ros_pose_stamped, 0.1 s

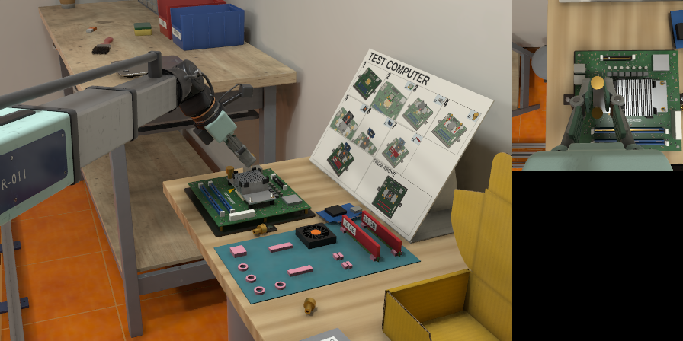R 661 640 78, 59 0 -81, 3 -100 2, 17. Base. Camera 205 -542 628, 34 84 -42, 93 -38 -1
pose: {position: {x: 0.6609, y: 0.6404, z: 0.0780}, orientation: {x: 0.951, y: 0.015, z: 0.310, w: 0.004}}
gripper: {position: 0.0166}
base: {forward: 0.0000, left: 0.0000, turn_left: 0.000}

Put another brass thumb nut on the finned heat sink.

pose: {position: {x: 0.6614, y: 0.6412, z: 0.0700}, orientation: {x: 0.951, y: 0.004, z: 0.310, w: -0.003}}
gripper: {position: 0.0000}
